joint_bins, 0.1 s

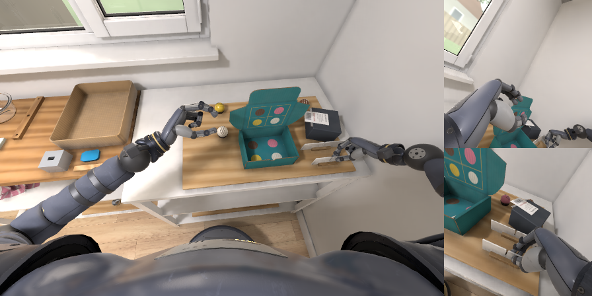R joints -26 67 9 96 95 -40 -14, 424 -449 52, -3 34 -94, 99 10 0, 0, tips 15 40 124, 24 53 126, 7 53 125, -10 40 61, -21 40 55. L joints 10 47 -40 126 -6 5 111, 417 23 275, 3 -99 -14, -88 4 -47, 28, tips 15 -25 125, 23 -68 126, 6 -68 125, -10 -40 66, -21 -39 60. Torso joints 783. Base. Camera 118 -1 639, 51 0 -86, -1 -100 0

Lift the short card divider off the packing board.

128 128 128 128 128 128 128 0 128 128 128 128 128 128 128 128 128 128 128 127 128 128 127 128 128 128 128 128 128 128 75 128 128 128 128 128 128 128 128 128 128 128 128 128 128 128 128 128 128 128
